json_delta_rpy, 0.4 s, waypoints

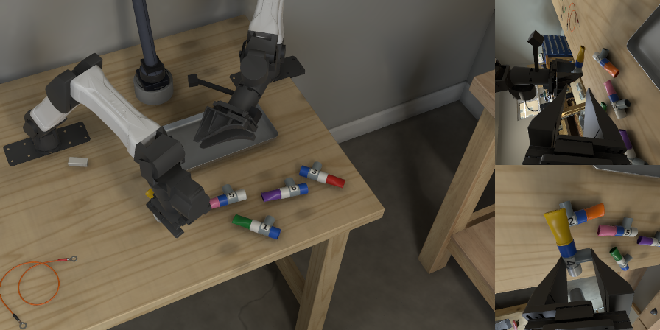R 415 -110 883, -3 25 -97, -25 94 25, 45. L 318 -5 949, 50 -76 -41, -11 42 -90, 34. Camera 1246 -395 2139, -54 30 -78, 44 90 4

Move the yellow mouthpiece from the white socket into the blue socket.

{"right": {"position": {"x": 42.2, "y": -4.2, "z": -15.0}, "rotation": {"roll": -8.2, "pitch": -8.9, "yaw": 48.2}, "grip": 0.54}, "left": {"rotation": {"roll": 0.0, "pitch": 0.0, "yaw": -0.1}}}
